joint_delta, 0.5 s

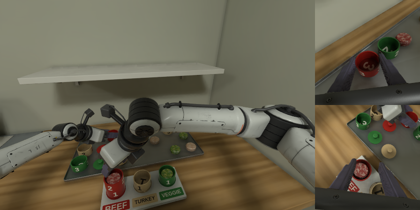R joints 91 24 -83 108 71 -74 -134, 496 33 115, 40 34 -85, 64 -77 0, 57. L joints 81 19 -92 48 -79 27 -17, 781 65 40, 65 -50 -57, -61 -80 0, 59. Torso joints 343. Base. Camera 160 -22 466, 88 -22 -41, -24 -97 0

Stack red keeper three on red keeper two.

R487544496392481512476504 L635625367817237484929498
